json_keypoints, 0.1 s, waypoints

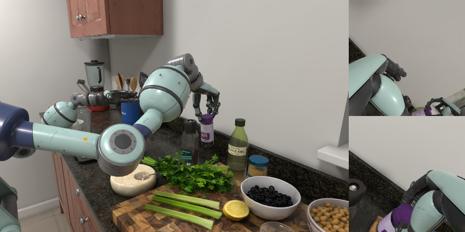R 722 -236 250, 11 2 -99, 99 6 12, 32, tips 15 23 124, 24 69 125, 6 72 125, -10 41 57. L 563 100 282, 18 -98 8, -98 -18 2, 96, tips 15 12 123, 21 -106 124, 4 -106 125, -13 -107 122. Camera 178 -847 486, 54 80 -28, 83 -56 -1
{"right": {"points": [708.4, -238.0, 369.5, 696.2, -237.7, 247.2, 748.2, -234.6, 253.3], "thumb": [15.3, 22.9, 124.2], "index": [24.5, 69.1, 125.2], "middle": [6.3, 71.8, 125.1], "ring": [-9.9, 41.3, 56.7]}, "left": {"points": [541.3, 217.2, 273.2, 506.4, 89.0, 283.5, 620.4, 110.2, 281.1], "thumb": [15.0, 12.0, 123.1], "index": [21.1, -105.6, 124.2], "middle": [4.0, -106.2, 125.3], "ring": [-12.6, -106.9, 121.5]}}

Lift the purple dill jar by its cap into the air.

{"right": {"points": [636.4, -211.3, 396.1, 643.3, -202.8, 275.1, 678.6, -213.2, 282.2], "thumb": [20.3, 65.8, 105.1], "index": [21.0, 46.6, 117.2], "middle": [5.5, 49.2, 115.9], "ring": [-9.9, 41.4, 56.6]}, "left": {"points": [522.5, 202.7, 272.9, 487.1, 74.2, 272.9, 601.1, 95.2, 278.0]}}
